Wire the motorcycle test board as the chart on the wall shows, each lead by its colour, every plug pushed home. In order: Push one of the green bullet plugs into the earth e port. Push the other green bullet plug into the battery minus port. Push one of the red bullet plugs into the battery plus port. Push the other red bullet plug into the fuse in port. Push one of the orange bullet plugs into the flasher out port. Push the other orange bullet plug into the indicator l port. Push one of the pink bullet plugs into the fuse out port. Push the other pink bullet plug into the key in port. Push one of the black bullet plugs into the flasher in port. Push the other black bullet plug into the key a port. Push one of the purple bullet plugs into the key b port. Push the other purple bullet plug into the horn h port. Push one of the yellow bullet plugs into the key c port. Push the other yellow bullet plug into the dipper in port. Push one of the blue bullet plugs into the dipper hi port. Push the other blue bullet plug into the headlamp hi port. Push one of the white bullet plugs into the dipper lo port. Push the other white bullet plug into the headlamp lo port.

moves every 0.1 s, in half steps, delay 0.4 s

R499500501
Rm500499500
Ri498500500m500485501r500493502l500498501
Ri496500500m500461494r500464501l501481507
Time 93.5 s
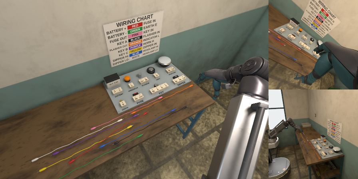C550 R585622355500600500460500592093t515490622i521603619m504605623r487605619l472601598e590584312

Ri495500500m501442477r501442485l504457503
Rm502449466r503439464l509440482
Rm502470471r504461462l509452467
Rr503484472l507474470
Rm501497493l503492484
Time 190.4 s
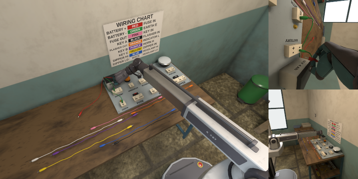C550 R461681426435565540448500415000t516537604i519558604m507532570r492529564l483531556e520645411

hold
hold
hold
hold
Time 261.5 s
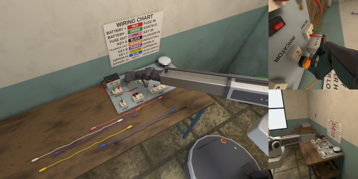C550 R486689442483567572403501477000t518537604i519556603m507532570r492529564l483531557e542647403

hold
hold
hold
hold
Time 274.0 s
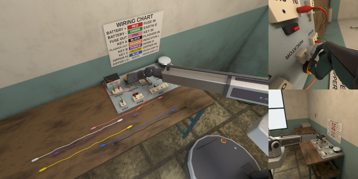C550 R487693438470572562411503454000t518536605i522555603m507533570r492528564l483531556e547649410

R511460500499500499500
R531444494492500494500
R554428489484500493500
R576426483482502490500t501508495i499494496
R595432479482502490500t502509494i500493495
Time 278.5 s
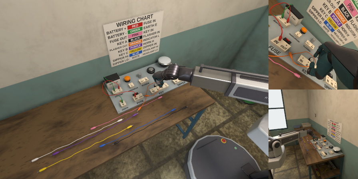C550 R538675411504600502457500590005t517531604i518566605m506536587r491531578l482532570e574623377

R479548496499520504500
R487530499499510504500
R494514500499504501500
hold
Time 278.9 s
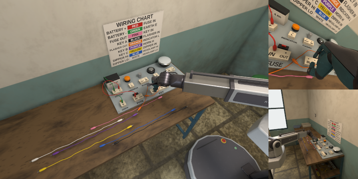C550 R531684409494600500491499600005t517531604i518566605m506536587r491531578l482532570e564631373

R501500501500500500500
hold
hold
R483522500500504500500
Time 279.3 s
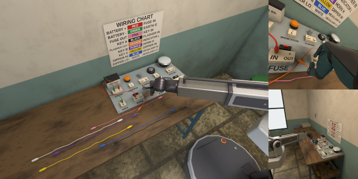C550 R528691408491600500501500600005t517531604i518566605m506536587r491531578l482532570e559637372

R469546500499506499500
R472562500499504499500
R486562500
R496546501500502500500
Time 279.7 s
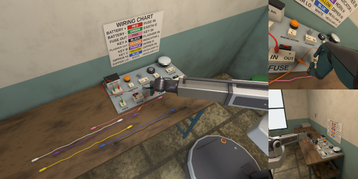C550 R528691408491600500501500600005t517531604i518566605m506536587r491531578l482532570e559637372

R500528503
R501516501
Rt500503500i500498500
Rt500504500i500497500
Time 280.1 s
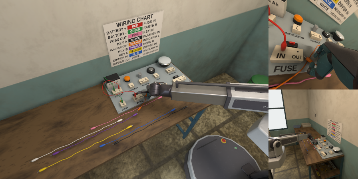C550 R523703408492600500504500600005t517531604i518566605m506536587r491531578l482532570e552648372

hold
Ri501497499
Rt500502500i501496499
hold
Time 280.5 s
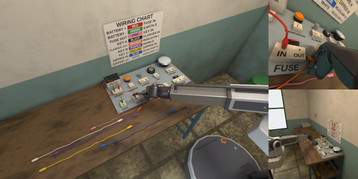C550 R523705408494600502505499600004t517532604i518566605m506536587r491531578l482532570e551650372

Rt500502500i500497500
Rt500502499i500497499
Rt500500499i500501500
Rt500500498i500498499m500500499r500500498l501500499
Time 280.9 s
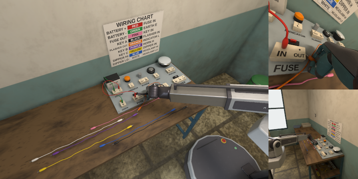C550 R523705408494600502505498600000t517535604i519563604m506536586r491531578l482532570e551650372

Rt501502498i501496498m500498496r500499496l502499496
hold
Rt501503499i501496498m500498496r500499496l502499496
Rt500504499m500498496r500499496l501499496
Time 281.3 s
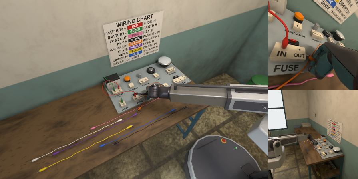C550 R523705408494600502505498600000t517537604i519560604m506536586r491531578l482532570e551650372

Rt500505498i500496498m500499496r500499496l501499496
Rm500499496r500499496l501499496
Rm500499496r500499496l501500496
R501510499i501496498m500499496r500499496
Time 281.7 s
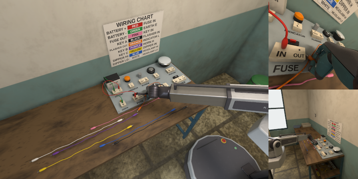C550 R523705408494600502505498600000t518537603i519558603m506534583r491531576l483531567e551650372

R501502499m501499496r500499496l500500498
R501494499m500499496r500499496l500500498
R503484497497498503500m500500497r500499496
R513478484499490499500m500500497r500499496
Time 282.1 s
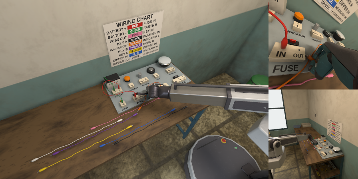C550 R523705408494600502504499600000t518537604i519557603m506532578r491531574l484530561e551650372

R525482466500480494500t500503498i500497499m500501498r500499496l499501500
R535488450500468492500t500502499i500498500m500501501r500500496l499501502
R542496443501458490500m500501504r500500499l499500504
R544502445500450492500m500501505r500500501l500500505
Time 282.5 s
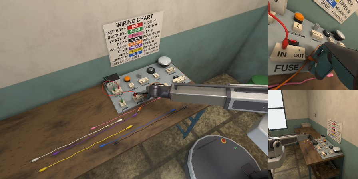C550 R523704408493600500504500600000t518538604i520557603m507531573r491530570l484530558e552648372

R545508452500446494500m500501504
R542510457501446496500
R540512460501446499500i501497498
R534516466501454499500t501503498i501496498m500500499r500500498l501500501
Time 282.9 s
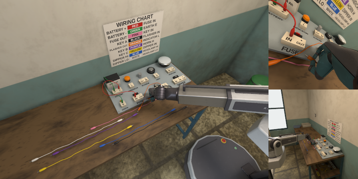C550 R530701398499600500482500598000t517537604i519558604m507532573r491529567l483531559e562645364

R528522474499468499500t501504498m500500498r500500497l501500500
R517524483499480499500m500500497r500500496l501500499
R508520491t500502499i500498499m500500499r500500497
R504514496m500500502r500500499l500500502
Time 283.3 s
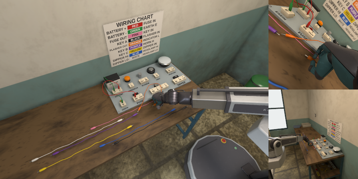C550 R538703387502600502445500583000t517537604i519557604m507533577r491529570l483531561e579646359

R504512499
Rm500500503r500500501l500500503
hold
Rl501501502
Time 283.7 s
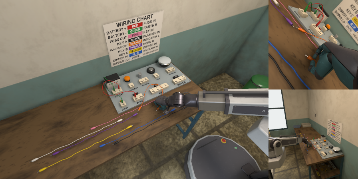C550 R542708383503600503431500573000t518537604i520557604m507533574r492529568l483531560e586650357

Rt500503498i500497498r500500499
R501502501m500500499r500500498l501500500
Rt500502499i500498499r500500499
Rt500500501i500500501m500500501r499500500l500499500
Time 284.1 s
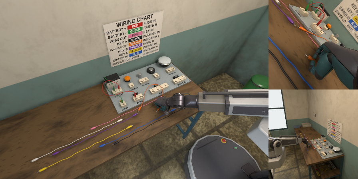C550 R543709382502600503431500573000t518537604i519557603m507533577r492529570l483530562e586651357

Rt500499500m500500501r500500501
Ri500501500
Rt500498500i500501500l500501500
Rt500498500i500502500r500500499
Rt500494501i499506501r499500500l500501501
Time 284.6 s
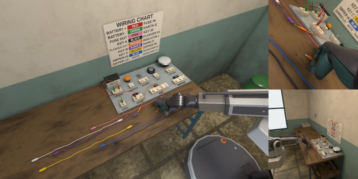C550 R543709382503600503431500573000t518537604i519557603m507533577r492530570l483531562e586651357

Rt500495500i499508502m500501503r500501503l500501502
R500500503t500497500i499505502m499502505r500500504l500501504
Ri500501501m499503505r500500505l500501502
R501492504496500501500m500501503r499501504l500501506
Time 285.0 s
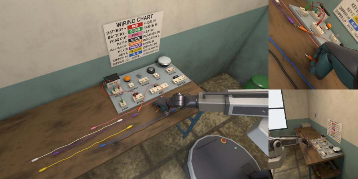C550 R543709382503600502431500573000t518535604i519559603m507533578r492530571l482531562e586651357

R506478508490500504500m500501503r499501503
R513472513479500510500r500501502l500500505
R518478518465502516500m500501503l500500502
R520484523459504518500
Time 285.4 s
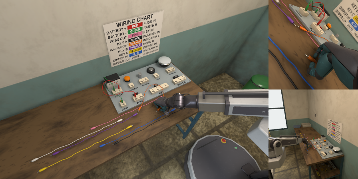C550 R543709382503600502431500573004t518531604i518565605m506534581r492530574l482532565e586651357

R517488520463504517500
R513490513473504513500
R507494507486502506500
R503498506494500503500
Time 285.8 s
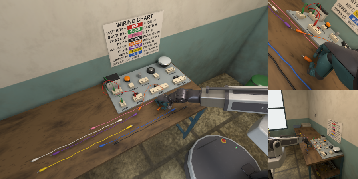C550 R545705384496599487432507573004t518531604i518565605m506536585r491531578l482532570e591646364

hold
hold
R501500501
hold
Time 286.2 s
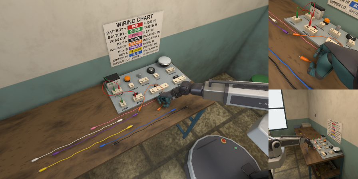C550 R547703386486594468432514572004t518531604i518565605m507536586r492531578l482532570e597645373

R493506493501500501500
R477516480504498504500
R472528475506498506500
R479536482506498506500
R490536490
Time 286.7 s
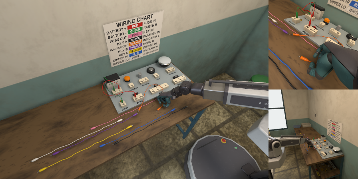C550 R547703386486594468432515572004t518531604i518565605m507536586r492531578l482532570e597645374

R496526499501500501500
R500520500
Rt500504500i500499502
Rt500505501i500498502
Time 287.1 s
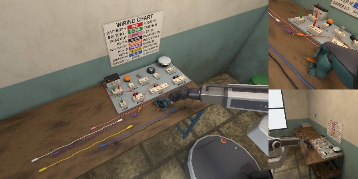C550 R542708381483594471431510571004t518531604i518565605m507536586r492531578l482532570e594651369

hold
Ri499498502
Rt500504501i500498501
Rt499499501i499502502
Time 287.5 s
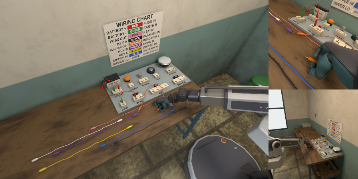C550 R541710381482594472431508572002t518531603i519562602m507536586r492531578l482532570e593653369

Rt500501500i500500501m500500499r500500499
Rt499504499i500497500m500498496r500499496l501499497
R503514500l502499496
Rm500498496r500499496
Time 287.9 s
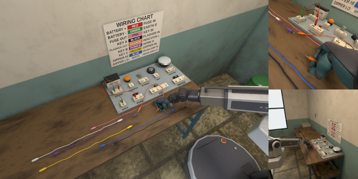C550 R541710381482594472431508572000t518534603i519558602m507536586r492531578l482532570e593653369

Rt499503500m500498496r500499496l502500496
hold
R501514501m500499496r500499496l501499496
R501510501t499505498i501494499m500499496r500499496l500499496
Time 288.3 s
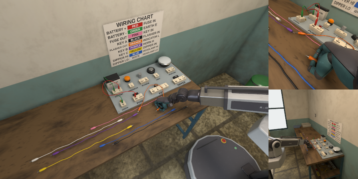C550 R541710381482594472431508572000t519537602i519558601m507535583r492530575l483531567e593653369

R501500501t500508497i502491497m500499496r500499496
R500488503m500499496r500499496l500500498
R499474504501498499500t500509496m500499496r500499496l500501498
R496454513507494493500m500500496r500500496
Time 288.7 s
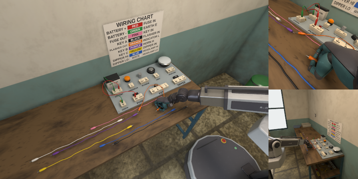C550 R541710381482594472431508572000t519537602i519558601m507533579r492529572l484530562e593653369

R492432525514488489500t500505497i499495498m500500497r500500496l500501498
R485416538523484483500t500504497i498497498m500500497
R477406551530478479500m500500498
R470402561535476476500t501505496i500495497r500501498
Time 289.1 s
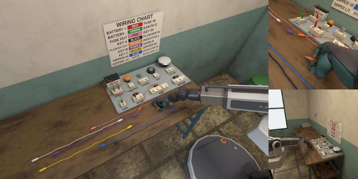C550 R541707382484595473430508571000t518537604i522557603m507532574r492528567l483530558e593651369

R466406568538474476500t501506496i502493496
R463416576541474476500t501507496i502492496
R459430586541474479500t500508495i501491495
R456448595541476482500t501509494i501491494
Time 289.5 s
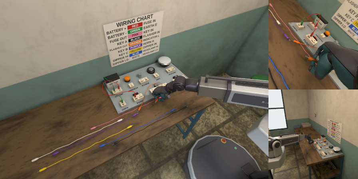C550 R538688391500599489422507562000t518537604i519557603m507532570r492528565l483531557e586635371

R452468602538478484500t501510494i502491494
R449484608538480487500
R449496608535480490500i498492496
R451502606534480491500
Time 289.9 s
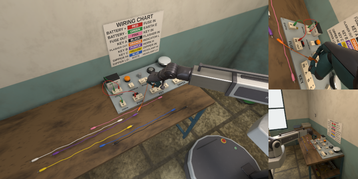C550 R530671409516597520412505548000t518537604i519556603m507532570r492529564l483531556e573620378

R451504606535480493500
R456512592534482494500
R469524568530484496500
R483530540521488499500i502491494
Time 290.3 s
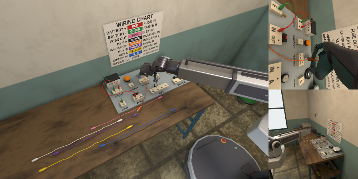C550 R520667432520586548406503535000t516537604i522556602m507532570r492529564l483531556e560620389

R494526517514492500500
R500520503508496500500t501508494i502493495
R503514500504498501500t501505496i501496497r500500498
R503508500503498503500t500504497i500497498
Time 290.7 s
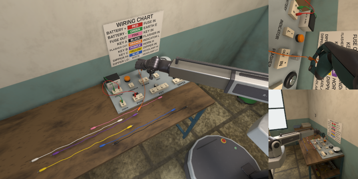C550 R511670450518571568403502524000t517538604i519556603m507532570r492529564l483531556e552627400

hold
R501502501500500500500i500496498r499500499
hold
hold
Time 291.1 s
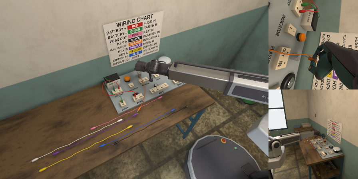C550 R511673451516567572402500521000t517538604i520557603m507532570r492529564l483531556e552633400

hold
hold
R501508501e500510500
R501524501e497526500
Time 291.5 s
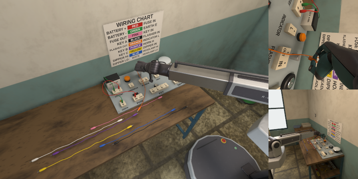C550 R511674451515567573402500521000t517538604i519557603m507532570r492529564l483531556e553634400

R501542501e497542500
R501550501e497550500
R501554501e497554500
R501550501e497550500
R500538503e497540500
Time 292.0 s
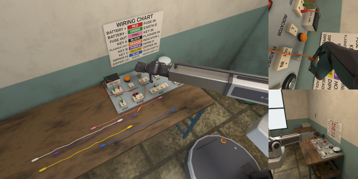C550 R511676451515567573402500521000t517538604i519557603m507532570r492529564l483531556e553636400

R500522503e497524500
R501508501
hold
hold
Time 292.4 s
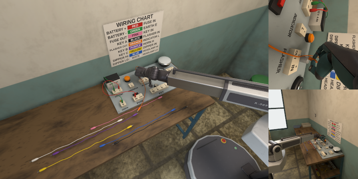C550 R511686451515567572402500521000t517538604i519557603m507532570r492529564l483531556e553648400

hold
R504506507499500499500
R507512510
R506514508t499503498i501495498
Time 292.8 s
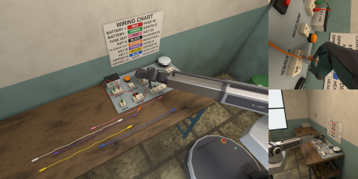C550 R511690451515567573402500521000t517538604i519557603m507532570r492529564l483531556e553651400

R501510504
hold
hold
hold
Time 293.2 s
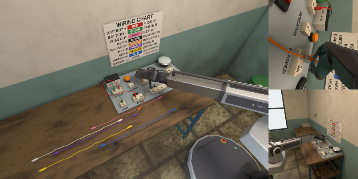C550 R512692452516567572402501521000t517538604i519557603m507532570r492529564l483531556e553651401

R501502501
hold
R501500501
Rt501505497i501494496
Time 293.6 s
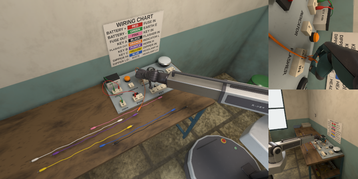C550 R512693453516567572402501521000t516537604i519557603m507532570r492529564l483531556e553653402

Rt501506496
R501500501501500501500t501503498i501496498
R501496499510500510500i501497498m500501501r500501500l501500502
R500494494518500518500t501502498m500501502l501500503
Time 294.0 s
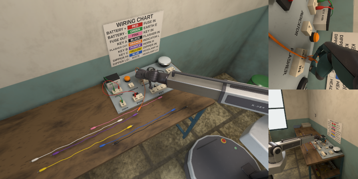C550 R512693453516567572402501521000t516537604i519557603m507532570r492529564l483531556e553653402

R500496494514500514500m500501503r500501501l501500504
R500502497i500497499m500500504r500500502
R500506500t501501498i500498499m500500504l501500504
R500506500501500499500m500500504r499500502
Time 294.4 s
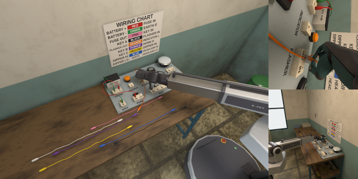C550 R511693452513564575402495521000t516537604i520557603m507532571r492529564l483531557e554654401

R501502499513502496500l500500503
R500500494525502491500m500501502r499500501l500500503
R500500492530502490500
R500500492531502489500t500502499
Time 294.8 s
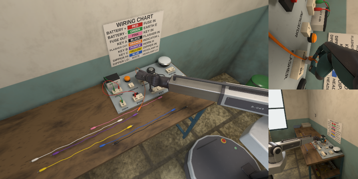C550 R511693452510561578403490521000t516537604i519557603m507533575r492529568l483531560e556657398

R499500493528502489500i500496498m500500499r500500498l501500500
R499500493524502490500t500503498m500499498r500500497l501500499
R499502493514502491500t500502498m500499497r500500496l501500498
R499502493t500501499i500498499m500500499r500500498l501500500
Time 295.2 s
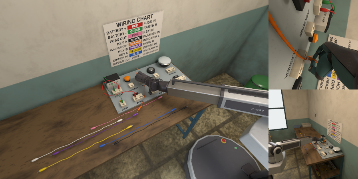C550 R511693451514549586402492520000t517537604i519557603m507533577r491529570l482531562e554662393

R500500497500500497500m500500501l501500502
Rr500500501
Rm500500502
hold
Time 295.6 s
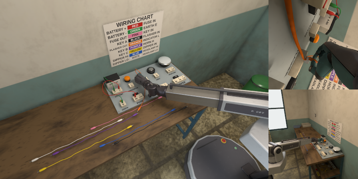C550 R511692449519532593402497521000t516537604i519557603m507533575r492529568l483531560e551667388

Rt501502498i501497498l501501502
Rt501504497i501495497m500500498r500500497l501501500
Rm500500497r500500496l501500498
Rt501505497i501494497m500499496l501500497
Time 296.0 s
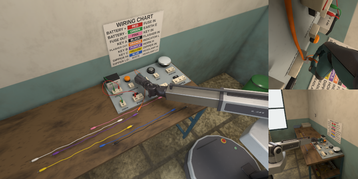C550 R511692448519532593402497521000t516537604i519557603m507533577r492529570l483530562e551667388

Rm500499496r500499496l501500497
R501500501m500500496r500500496
hold
R501502501
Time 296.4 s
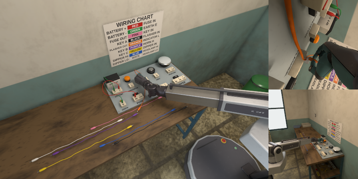C550 R511692448519532593402497521000t517537604i519557603m507533575r492529568l483531560e551667388

R503502503
Rt500506496m500500499r499500498l500500499
R501502504t501507496i502493496
R500504503t501509495i502492495
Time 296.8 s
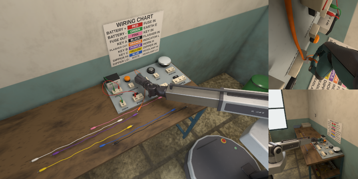C550 R511692448519532593402497521000t517537604i519556603m507533571r492529565l483531558e551667388

R499504501t501510494i501491494
Rt502511493i501490493l501500501
R503502500t502512493i500489493r500500499
R504502501t503512492i502489492
